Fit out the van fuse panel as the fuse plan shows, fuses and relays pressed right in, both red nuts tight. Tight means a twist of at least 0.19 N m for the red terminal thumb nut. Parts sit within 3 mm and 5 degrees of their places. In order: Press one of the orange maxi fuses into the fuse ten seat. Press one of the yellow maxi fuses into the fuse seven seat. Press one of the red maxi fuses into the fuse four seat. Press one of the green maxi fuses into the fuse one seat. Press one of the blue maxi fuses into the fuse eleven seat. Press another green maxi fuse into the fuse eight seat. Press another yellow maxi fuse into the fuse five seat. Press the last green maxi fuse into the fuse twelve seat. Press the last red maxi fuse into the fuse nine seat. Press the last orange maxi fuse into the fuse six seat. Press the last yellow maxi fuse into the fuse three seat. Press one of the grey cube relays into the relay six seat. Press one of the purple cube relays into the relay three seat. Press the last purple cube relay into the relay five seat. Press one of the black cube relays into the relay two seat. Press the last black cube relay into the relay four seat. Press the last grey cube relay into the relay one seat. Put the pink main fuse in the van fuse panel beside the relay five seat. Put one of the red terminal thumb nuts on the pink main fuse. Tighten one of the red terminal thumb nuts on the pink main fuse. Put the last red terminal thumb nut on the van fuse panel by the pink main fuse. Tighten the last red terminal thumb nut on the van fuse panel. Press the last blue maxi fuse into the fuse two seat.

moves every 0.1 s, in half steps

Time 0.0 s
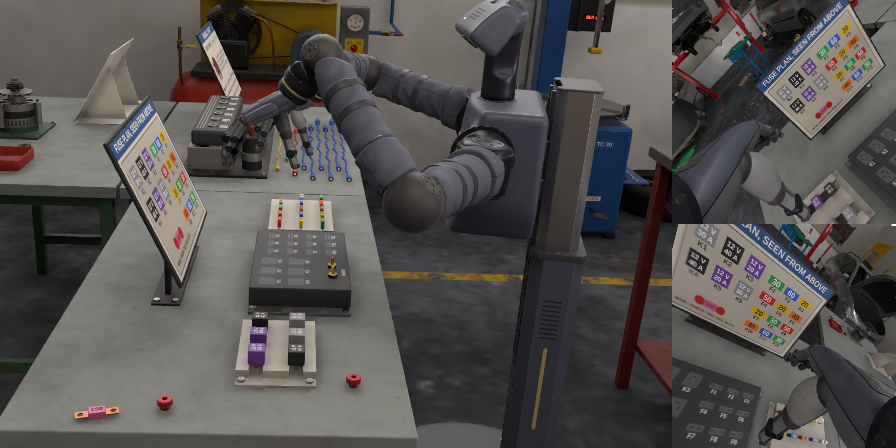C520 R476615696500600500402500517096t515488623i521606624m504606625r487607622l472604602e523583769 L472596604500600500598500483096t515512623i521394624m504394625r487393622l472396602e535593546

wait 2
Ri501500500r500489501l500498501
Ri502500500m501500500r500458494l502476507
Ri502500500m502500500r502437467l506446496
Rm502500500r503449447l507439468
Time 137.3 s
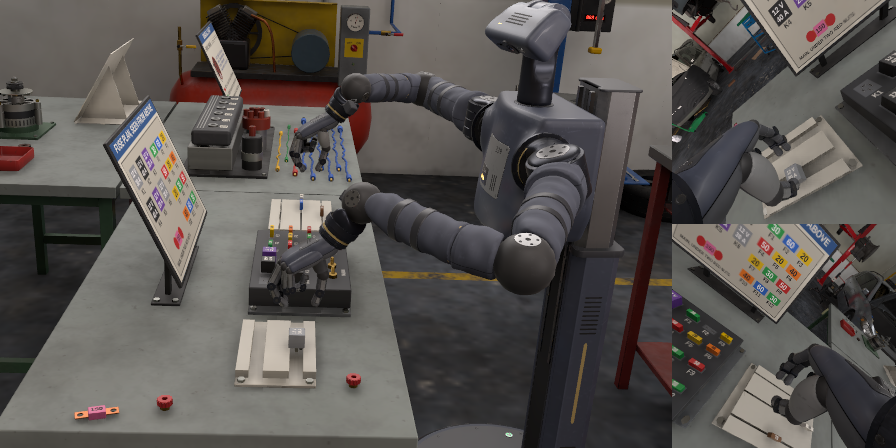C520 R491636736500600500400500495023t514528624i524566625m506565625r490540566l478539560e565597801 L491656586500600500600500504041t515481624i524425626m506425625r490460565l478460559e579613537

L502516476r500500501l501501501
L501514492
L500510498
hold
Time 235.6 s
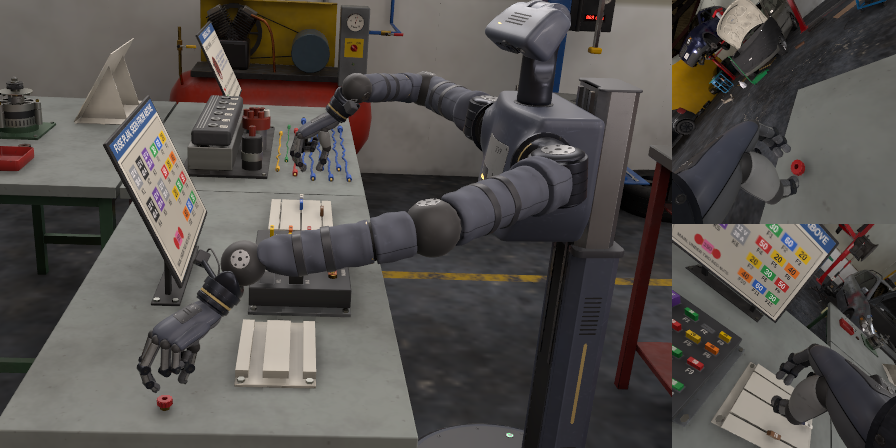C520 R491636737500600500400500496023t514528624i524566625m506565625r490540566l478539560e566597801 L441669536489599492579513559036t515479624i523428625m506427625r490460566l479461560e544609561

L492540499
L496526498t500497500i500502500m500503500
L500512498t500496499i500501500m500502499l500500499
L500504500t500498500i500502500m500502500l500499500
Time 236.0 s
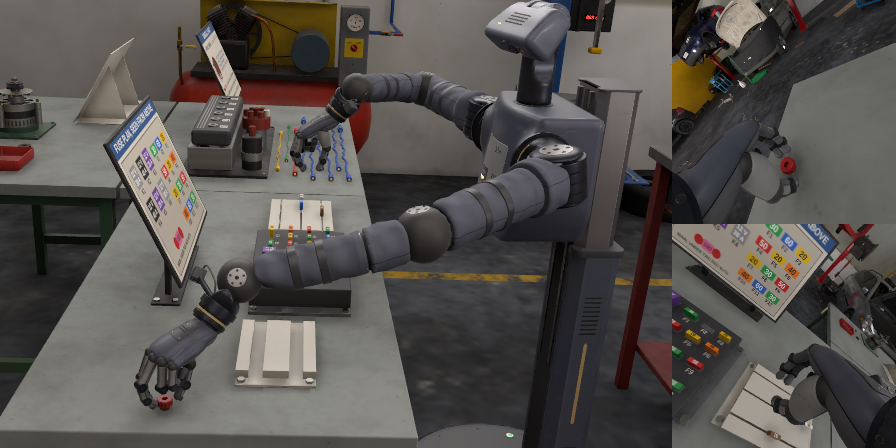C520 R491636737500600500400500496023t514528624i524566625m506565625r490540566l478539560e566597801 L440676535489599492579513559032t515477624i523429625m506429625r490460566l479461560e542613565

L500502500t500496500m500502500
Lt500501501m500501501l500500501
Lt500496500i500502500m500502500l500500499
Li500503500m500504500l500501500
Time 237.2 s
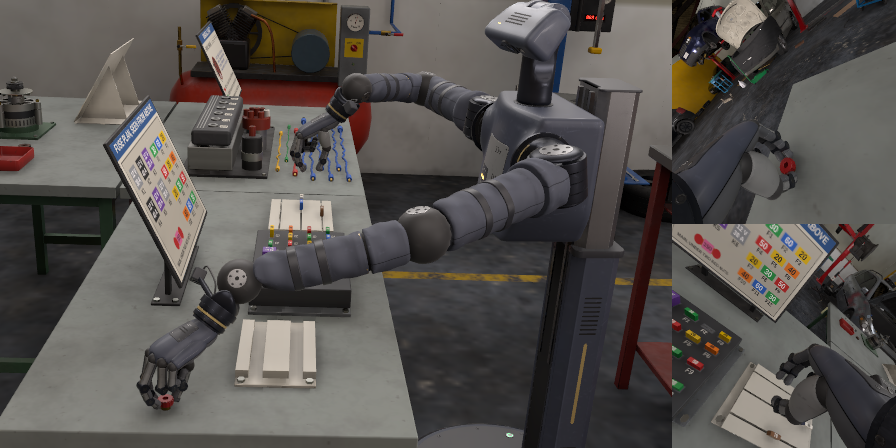C520 R491636737500600500400500496023t514528624i524566625m506565625r490540566l478539560e566597801 L440677535489599492579513560020t515472625i524438625m507435626r490460566l478461560e542614565

Lt500490498i500502499m499505498r500500497l501500497
Lt500492498i499503499l501499497
Lt500491498i499505499m500506498
Lt501490497r500500497l501500498
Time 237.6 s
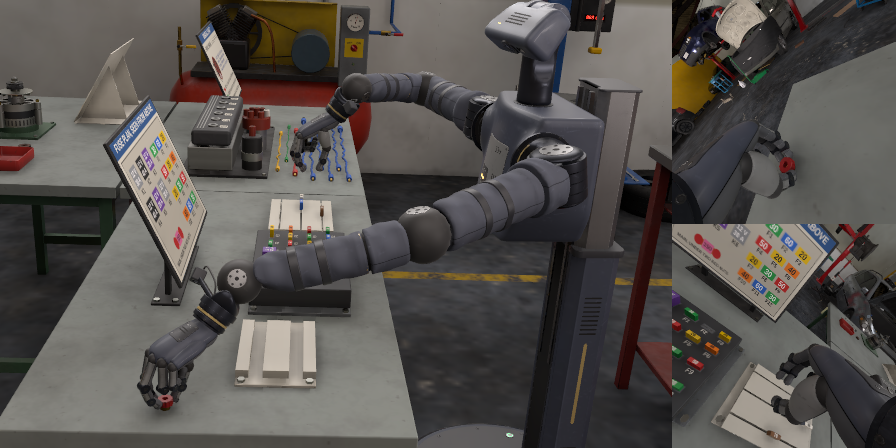C520 R491636737500600500400500496023t514528624i524566625m506565625r490540566l478539560e566597801 L440677535489599492579513560017t515470624i524439625m506437625r491460563l479460557e542614565

Lt501488497i499506498m500507498l500500498
L500496500r499500497l500500498
L502482502r499500497l500500498
L504460504t501487496l500499498
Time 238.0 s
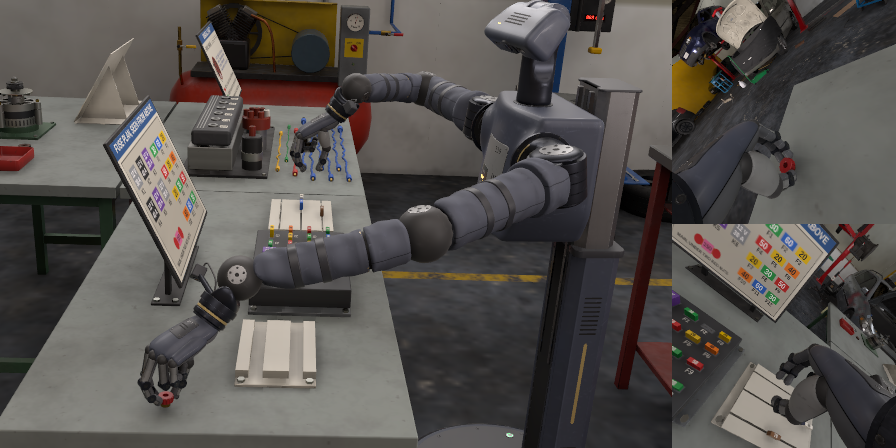C520 R491636737500600500400500496023t514528624i524566625m506565625r490540566l478539560e566597801 L440674535489599492579513559017t515470624i523440625m506437625r490460559l479460554e543613564

L509432507r500499497l500499498
L516410515e530446459
L528412537t500487496m500507497l500499498e538442454
L540430560500498500500t500485496i499506498m500508497r500499499e542452456
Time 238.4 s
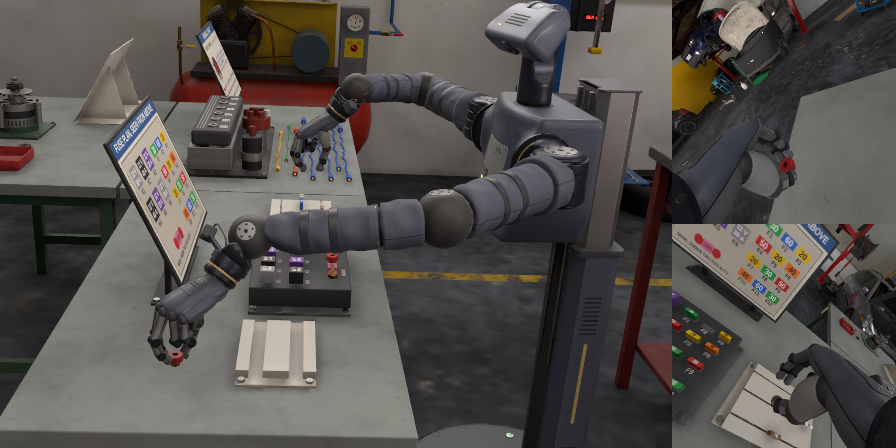C520 R491636737500600500400500496023t514528624i524566625m506565625r490540566l478539560e566598801 L444657541489599491579514560016t515470624i523440625m506437625r490459557l478459552e548603556

L550458579500496500500t501483495i499507498m500509497l500499499e537470464
L555486591502492498500r500498499e530484475
L556500595502490498500m499509496e517492486
L554500597500490498500e508488495
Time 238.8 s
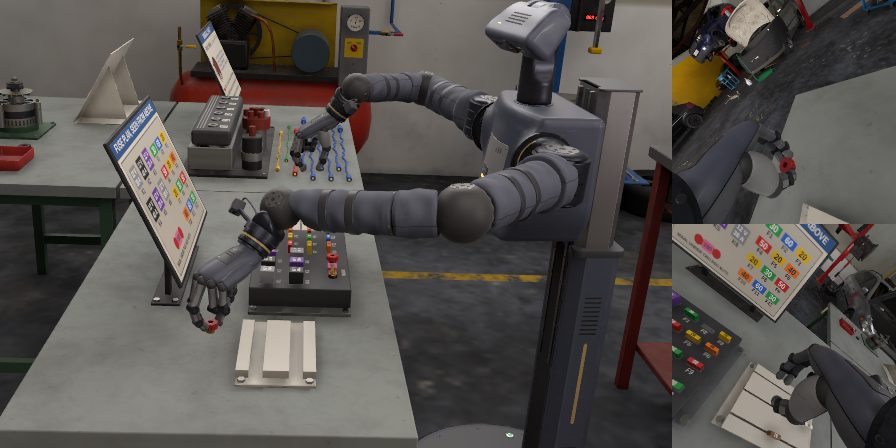C520 R491636736500600500400500496023t514528624i524566625m506565625r490540566l478539560e566597801 L455653558489599491576514564016t515469624i524440625m506437626r490457556l478458551e555598549

L556502599500488498500
L556502599502488498500
L556502599502488498500
L556502599502486498500
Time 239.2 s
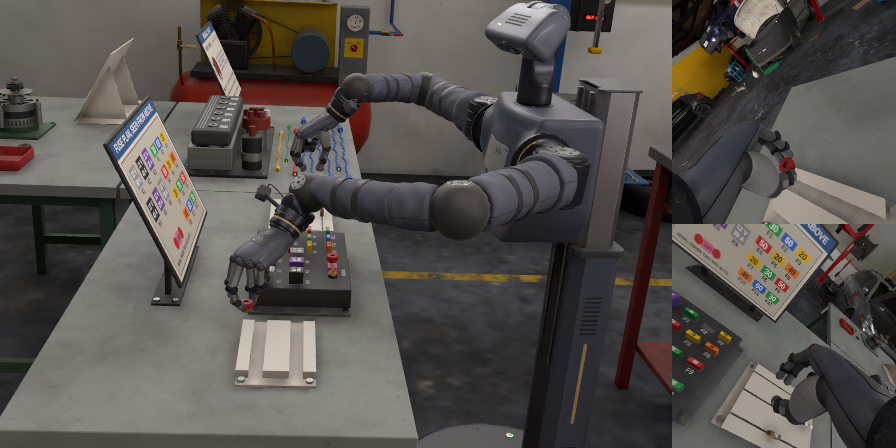C520 R491636737500600500400500496023t514528624i524566625m506565625r490540566l478539560e566598801 L469653581489599490569514571016t515469624i524440625m506437625r490457556l478458551e554597551

L556502599500486498500e469494529
L556504599500486498500e462494538
L556502599500486498500
L556502599502486498500
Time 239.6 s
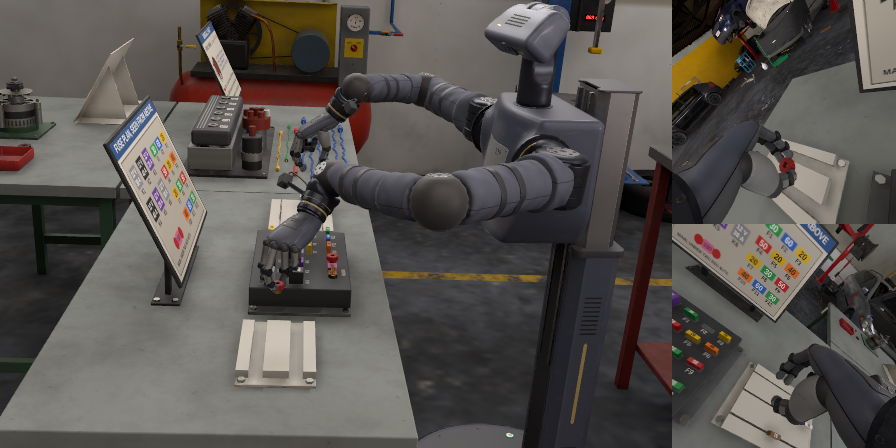C520 R491636737500600500400500496023t514528624i524566625m506565625r490540566l478539560e566598801 L480653599490599489562515577016t515469624i524440625m506437625r490457556l478458551e546596558

L556504599502486498500e454492557
L556502599500488498500e449468574
L556500601500488498500e452454579
L556502599500488498500e455448593
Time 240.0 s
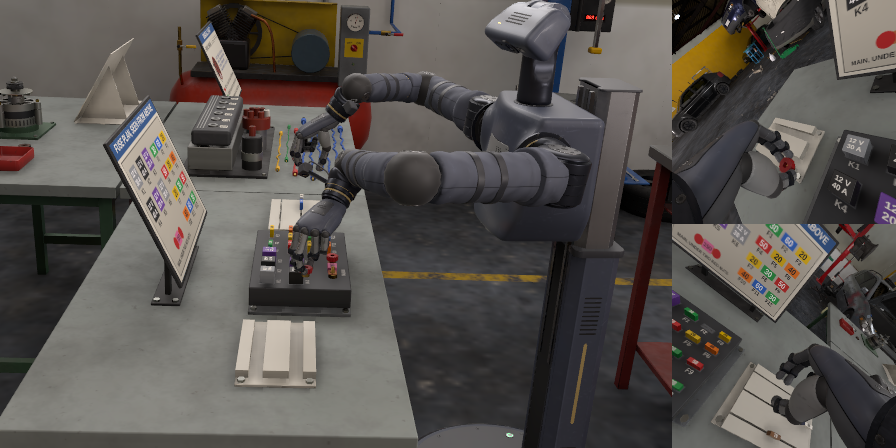C520 R491636737500600500400500496023t514528624i524566625m506565625r490540566l478539560e566597801 L494653622491599488554514583016t515469624i524440625m506437625r490457556l478458551e537591572

L556500595500490498500e464440596
L553500591500492498500e472442599
L544502578e481456586
L534506561e486482564
